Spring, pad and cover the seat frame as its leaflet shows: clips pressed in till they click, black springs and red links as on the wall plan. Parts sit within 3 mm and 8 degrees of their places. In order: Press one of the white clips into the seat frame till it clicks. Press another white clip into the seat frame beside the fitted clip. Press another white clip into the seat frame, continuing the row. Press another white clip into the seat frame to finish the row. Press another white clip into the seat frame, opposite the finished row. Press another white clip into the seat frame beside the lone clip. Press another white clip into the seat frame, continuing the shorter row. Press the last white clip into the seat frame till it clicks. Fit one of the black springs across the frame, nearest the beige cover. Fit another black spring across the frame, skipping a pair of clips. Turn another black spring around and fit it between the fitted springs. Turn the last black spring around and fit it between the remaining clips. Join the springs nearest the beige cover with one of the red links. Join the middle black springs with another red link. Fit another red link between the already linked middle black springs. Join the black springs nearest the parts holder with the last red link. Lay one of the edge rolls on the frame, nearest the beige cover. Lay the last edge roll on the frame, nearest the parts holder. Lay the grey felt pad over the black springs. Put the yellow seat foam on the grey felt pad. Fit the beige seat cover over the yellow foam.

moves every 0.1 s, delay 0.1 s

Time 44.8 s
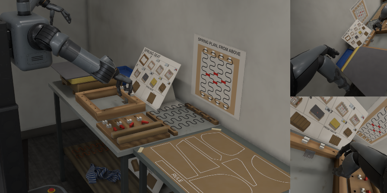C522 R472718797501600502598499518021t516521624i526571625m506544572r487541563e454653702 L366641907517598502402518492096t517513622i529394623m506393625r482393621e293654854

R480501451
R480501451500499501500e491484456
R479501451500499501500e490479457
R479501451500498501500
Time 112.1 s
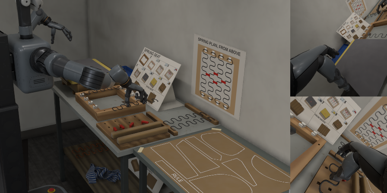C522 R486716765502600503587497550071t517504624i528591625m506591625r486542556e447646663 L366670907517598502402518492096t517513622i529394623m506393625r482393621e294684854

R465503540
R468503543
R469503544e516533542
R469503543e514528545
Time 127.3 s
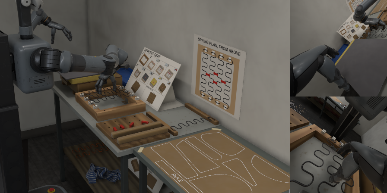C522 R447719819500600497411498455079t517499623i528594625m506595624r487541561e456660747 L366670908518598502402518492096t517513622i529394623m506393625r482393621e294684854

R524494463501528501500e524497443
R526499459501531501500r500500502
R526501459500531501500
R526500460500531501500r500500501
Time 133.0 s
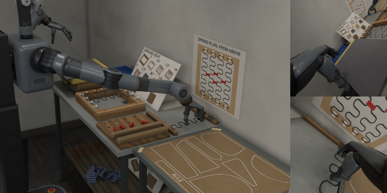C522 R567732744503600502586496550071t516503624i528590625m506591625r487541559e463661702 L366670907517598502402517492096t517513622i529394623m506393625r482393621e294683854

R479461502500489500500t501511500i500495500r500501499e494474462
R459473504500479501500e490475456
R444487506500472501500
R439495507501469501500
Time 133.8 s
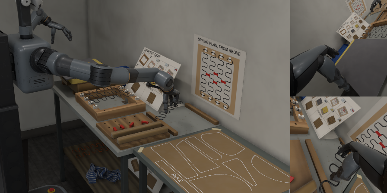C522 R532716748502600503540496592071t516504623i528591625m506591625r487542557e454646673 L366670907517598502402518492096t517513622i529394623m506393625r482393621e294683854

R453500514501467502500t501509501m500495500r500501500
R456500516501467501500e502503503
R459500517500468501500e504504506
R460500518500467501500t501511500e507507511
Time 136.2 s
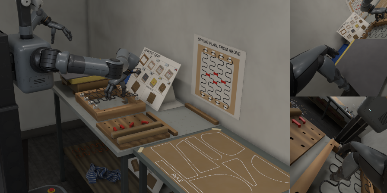C522 R462719792497600500413497450071t517504624i528591624m506591625r486543557e464656724 L366670908517598502402518492096t517513622i529394623m506393625r482393621e294684854

hold
R500502500501500501500
R501506499503499502500
R501509498503499503500t499511500
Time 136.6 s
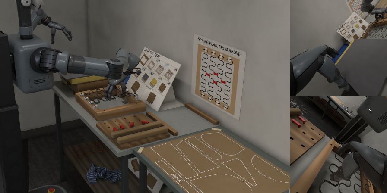C522 R462720792496600501413497451071t517504624i528591624m506591625r486543557e464656723 L366670907517598502402518492096t517513622i529394623m506393625r482393621e294684854

R501509499
R500508500
R500508500
R500507500
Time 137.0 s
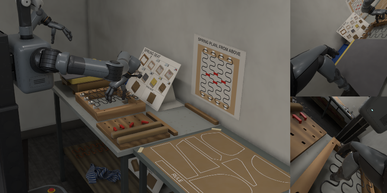C522 R462724792494600503414496450071t516504623i528591624m506591625r486543557e464659723 L366670907517598502402517492096t517513622i529394623m506393625r482393621e294684854

R500504499t502511500m500495499
R500502499
hold
Rt501510501
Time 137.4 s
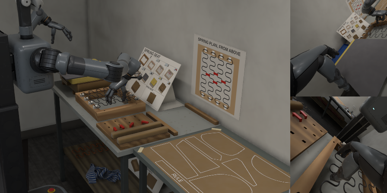C522 R462726791494600503414496450071t516504623i528591624m506591624r486543557e464660723 L366670907517598502402517492096t517513622i529394623m506393625r482393621e294684854

Rt501509501m500496500
Rt501508501
Rt501504500i500498500m500498500
Rt500500499i500501500m500499500
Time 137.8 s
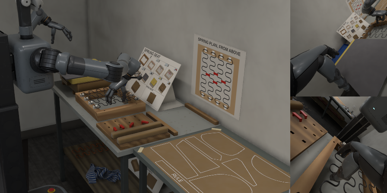C522 R462726792494600503414496450071t516503624i528590624m506591624r486543557e464660723 L366670907517598502402518492096t517513622i529394623m506393625r482393621e294684854

Rt500499500m500501500
Rt500499500i500502500m500502500
Rt500499500i500502500m500503500
Rt500498500i500503500m500503500
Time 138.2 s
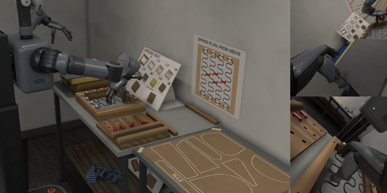C522 R462726791494600503414496450076t516501623i528593624m506593624r486543557e464660723 L366670907517598502402518492096t517513622i529394623m506393625r482393621e294684854

Rt500497500i500503500
Rr500499502
Rr500499505
Rt501500500i500499500r500499505
Rr500499505
Rr500499505
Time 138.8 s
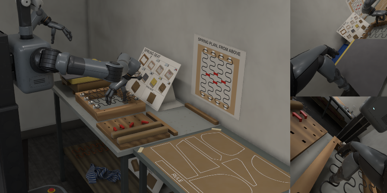C522 R462726791494600503414496450081t516498623i528595625m506595624r487542561e464660723 L366670907517598502402518492096t517513622i529394623m506393625r482393621e294684854

Rr500499504
hold
hold
R500498500 L500498500
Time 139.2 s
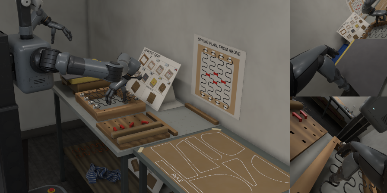C522 R462726791494600503414496450080t517498623i528594624m506595624r487541566e464660723 L366670907517598502402518492096t517513622i529394623m506393625r482393621e294684854

R500492500e500490501 L500492500e500492500
R500484500e500482501 L500484500e500483499
R500478500e500477500 L500477499e500477500
R499474499e500477499 L499473499e500476502
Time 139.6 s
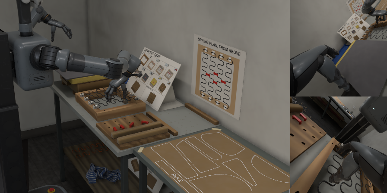C522 R462721792494600503414496450080t517498623i528594624m506595624r487541566e464656723 L366665908517598502402518492096t517513622i529394623m506393625r482393621e294680854

R500474499e501477499 L499474500e501477502
R500477500e500479500 L500478500e500478501
R500479500e500479501 L501479500e500479500
R500479500e500479501 L500479500e500479500
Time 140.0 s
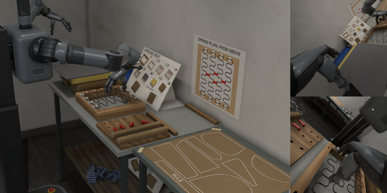C522 R462710792494600503414496450080t517498623i528594624m506595624r487541566e464646723 L366654907517598502402517492096t517513622i529394623m506393625r482393621e294670854

R500480500e500479500 L500480500e500479500
R500483500e500481501 L500483499e500481499
R500489500e499485501 L500489500e499485497
L500496500
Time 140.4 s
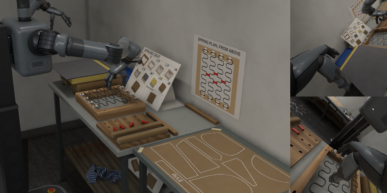C522 R462702792494600503414496450080t517498623i528594624m506595624r487541566e464637723 L366646907517598502402517492096t517513622i529394623m506393625r482393621e294661854

hold
hold
hold
hold
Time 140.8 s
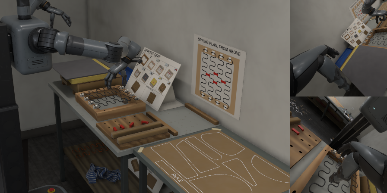C522 R462702792494600503414496450080t517498623i528594624m506595624r487541566e464635723 L366646907517598502402517492096t517513622i529394623m506393625r482393621e294659854

Ri500501500
Rt500498500i500503500m500490499
Rt500494500i501506500m500469488
Rt500491499i501509499m500454467
Rt500491499m500464459
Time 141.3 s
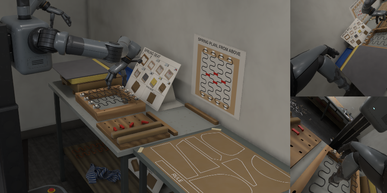C522 R462702792494600503414496450075t517494623i528600624m506572617r487541566e464635723 L366646907517598502402518492096t517513622i529394623m506393625r482393621e294659854

Ri500504500m500482468
hold
Rm500498493
Rm500499495
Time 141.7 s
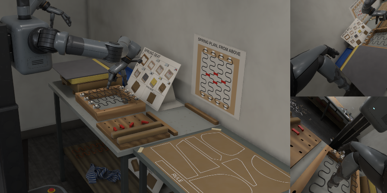C522 R462702792494600503414496450071t517487622i529605624m506544579r487541566e464635723 L366646907517598502402518492096t517513622i529394623m506393625r482393621e294659854

hold
R500500496500502500500t500511502i499491501
R501502488500508500500t500517502i498485501
R503504479499515500500t500516501i499486501
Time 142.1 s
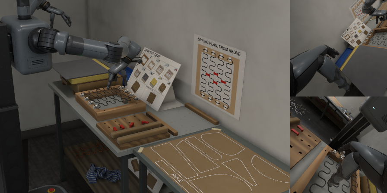C522 R462702791494600503412496452062t517493623i528599625m506544575r487541566e464635723 L366646908517598502402518492096t517513622i529394623m506393625r482393621e294659854

R505505472499522500500t500511500i499488500
R506506466499526500500t500510500i499489500
R506507462499529500500t500505500i500495500
R505507461499530500500t500503500e492489446
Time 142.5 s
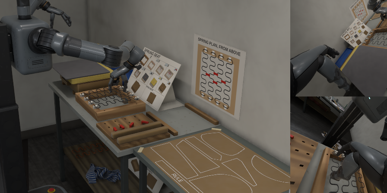C522 R465704778495600504401496484038t517509624i527583625m506544575r487541566e464635707 L366646907517598502402518492096t517513622i529394623m506393625r482393621e294659854

R505508461499530500500t500499500i500499500
R506508461499531500500t500504500i499494500m500500499
R506508462499531500500t500502500i500498500m500500501
R506507461499530500500t500502500i500497500m500500501
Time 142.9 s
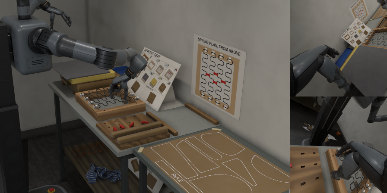C522 R468708759498600503407497536033t517512624i526579625m506544574r487541566e457628679 L366646907517598502402518492096t517513622i529394623m506393625r482393621e294659854

R506507461499530500500i500501500
R506508461499530500500
R506508461499530500500
R506507464499529500500
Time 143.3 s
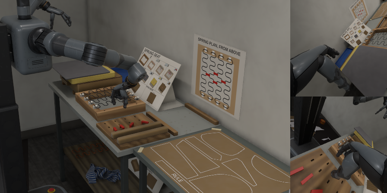C522 R470711744499600502428497570033t517512624i527579625m506544575r487541566e450621667 L366646907517598502402518492096t517513622i529394623m506393625r482393621e294659854

R505507466499527500500
R504512471499523500500
R503520478499517500500
R503524486500511500500
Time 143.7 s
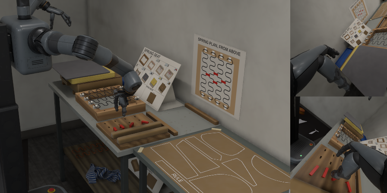C522 R473717729499600501461499592033t517513624i527580625m506544575r487541566e441612658 L366646907518598502402518492096t517513622i529394623m506393625r482393621e294659854

R502523494500505500500
R500517498
R499508499
hold
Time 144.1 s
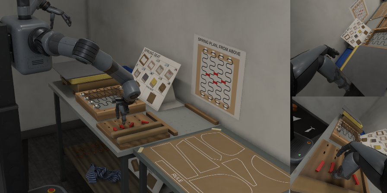C522 R473724728499600501466499594033t517513624i527580625m506544575r487541566e442615658 L366646907517598502402517492096t517513622i529394623m506393625r482393621e294659854

hold
hold
R502507500500501499500t500505500i500495500e503501503
R504514500
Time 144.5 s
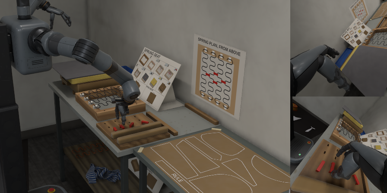C522 R473725728499600501466499594033t517513624i527580625m506544575r487541566e442616658 L366646907517598502402518492096t517513622i529394623m506393625r482393621e294659854

R503516500i500495500
R501517499t500504500i500494500
R500514499500500499500t500504500i500494500
R500509500t500504500i500494500
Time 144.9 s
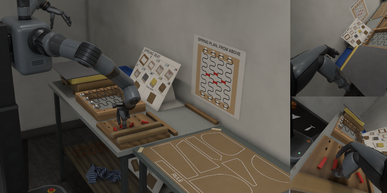C522 R474732727500600501466499594022t517519624i526571625m506544575r487541566e444621660 L366646907517598502402517492096t517513622i529394623m506393625r482393621e294660854

R500504500t500501500i500499500
R500502500t500504499i499495499m500500499
Rt501510498i499490497m500500497r500500497
Rt501513497i499487496
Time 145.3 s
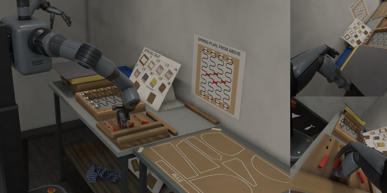C522 R474733728501600501466499594021t517520624i526570625m506544575r487541566e444621660 L366646907517598502402518492096t517513622i529394623m506393625r482393621e294660854

Rm500500497r500500497
Rt502514498i499487497m500500497r500500497
R500497500m500500497
R500487500m500500497r500500497
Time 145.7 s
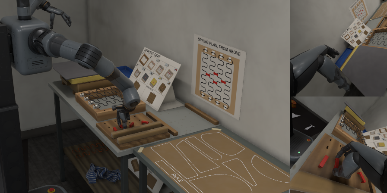C522 R474733727501600501466499594019t516521623i525569625m506544571r487541562e444621660 L366646907517598502402518492096t517513622i529394623m506393625r482393621e294660854

R500476501
R498465506m500500497r500501497
R495461514
R491470529m500500497r500501498
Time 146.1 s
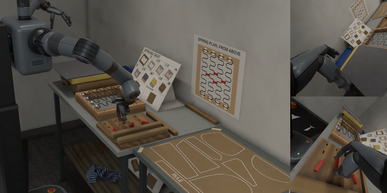C522 R474722729501600501466499594019t516521624i526569625m506544567r487541559e442615659 L366646907517598502402517492096t517513622i529394623m506393625r482393621e294660854

R488485542
R486495548
R486500549t504513497m500501498r500501499
R485502549500500500500e518519518
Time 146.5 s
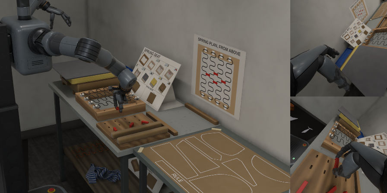C522 R467716750500600501466499594019t516521624i526569625m506544565r487542557e446617662 L366646907517598502402517492096t517513622i529394623m506393625r482393621e294660854

R484501550
R484500550
R485501550
R486501549
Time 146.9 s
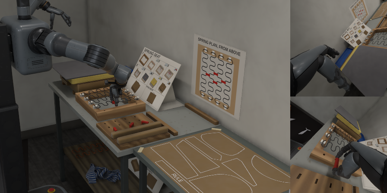C522 R460716771500600501466499594020t517521623i526569625m506545563r486543556e453627672 L366646907517598502402518492096t517513622i529394623m506393625r482393621e294659854

R485502549
R485502549
R484501550
R485500549
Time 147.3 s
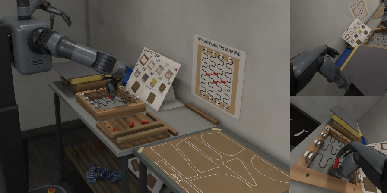C522 R454717790500600501466499594020t517521623i526569625m506545563r486543556e458635683 L366646907517598502402517492096t517513622i529394623m506393625r482393621e294659854

R485501548500499499500e507517541
R485501549
R486501547
R487500543
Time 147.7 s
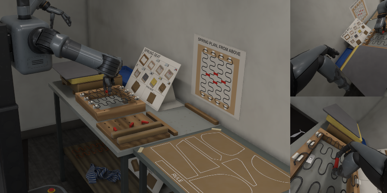C522 R447717811500600500465500594020t517521623i526569625m506545563r486543556e461644701 L366646907517598502402517492096t517513622i529394623m506393625r482393621e293659854

R488500537501500500500
R490500530
R493500522
R496500513
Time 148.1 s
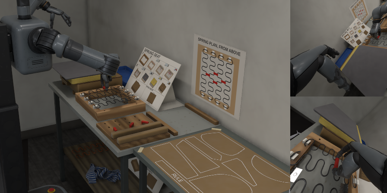C522 R443717826500600501465499594020t517521623i526569625m506545563r486543556e460649716 L366646907517598502402517492096t517513622i529394623m506393625r482393621e293659854

hold
hold
Rt501513498
hold
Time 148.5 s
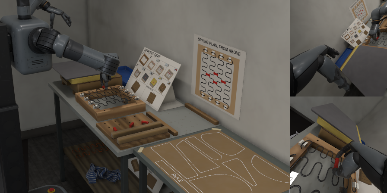C522 R442717829500600501465499594020t517521623i526569625m506545563r486543556e459649719 L366646907517598502402517492096t517513622i529394623m506393625r482393621e293659854

hold
R500503500500500501500
R501506499501499502500
R501508499
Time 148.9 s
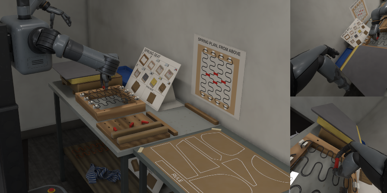C522 R442718829499600501465498594020t516521623i525569625m506545563r486543556e459650719 L366646907517598502402518492096t517513622i529394623m506393625r482393621e294659854

R501508500
R499508500
R499507500
R500505500
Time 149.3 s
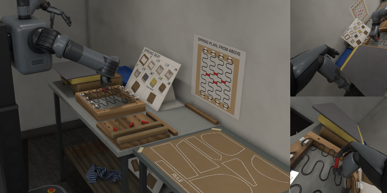C522 R442722829498600502464497593020t516521623i525569625m506545563r486543556e458651719 L366646907517598502402518492096t517513622i529394623m506393625r482393621e294659854

R500504500t504514497
hold
hold
hold
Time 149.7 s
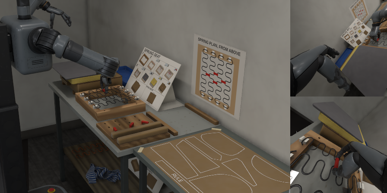C522 R442723829498600502464497593020t517521623i525569625m506545563r486543556e458652720 L366646907517598502402518492096t517513622i529394623m506393625r482393621e294659854

Rt501507499i499493498
Rt499500500i500499500
Rt500499500i500501500
Rt500499500i500502500
Rt500498500i500502500
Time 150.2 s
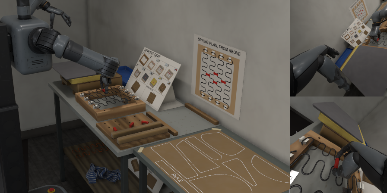C522 R442723829498600502464497593022t516519623i526570625m506545563r486543556e458652720 L366646907517598502402518492096t517513622i529394623m506393625r482393621e294659854

Rt500497500i500502500
Rt500492500i501509500m500499504r500499504
Rt501495500m500500506r500499505
Rm500500506r500499505
Rm500500506r500499505
